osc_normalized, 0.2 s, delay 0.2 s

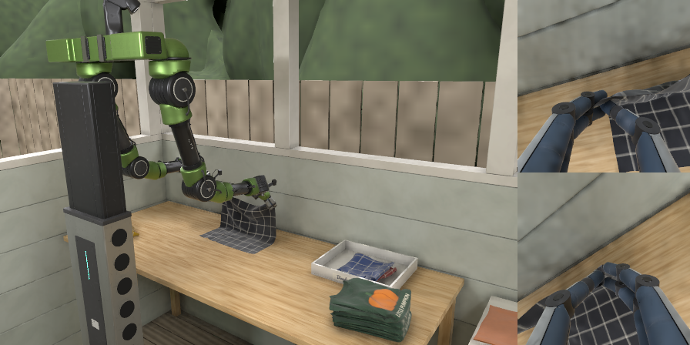R 679 -191 994, 64 0 -76, -36 -88 -30, 0, tips 0 -9 147, 12 8 148, -12 6 148. L 677 138 988, 64 0 -77, -28 -93 -24, 0, tips 0 4 145, 12 -4 148, -12 -3 146. Base. Camera -912 -1355 1659, 77 59 -25, 61 -79 -2

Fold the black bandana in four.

[-0.012, 0.004, -0.054, 0.065, 0.011, 0.011, 1.00, 0.000, 0.000, 0.000, 0.000, 0.000, 0.000, 0.000, 0.000, 0.000, -0.007, 0.000, -0.074, -0.003, -0.009, -0.001, 1.00, 0.000, 0.000, 0.000, 0.000, 0.000, 0.000, 0.000, 0.000, 0.000, 0.000, 0.000, 0.000]
